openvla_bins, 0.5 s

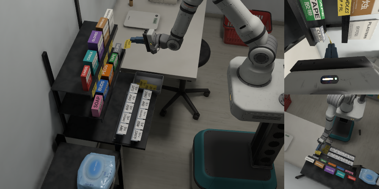R -46 -278 1776, -92 -9 39, -22 -69 -69, 0. Camera 1446, 0 -65 -76

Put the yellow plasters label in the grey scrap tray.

156 168 161 106 173 72 0
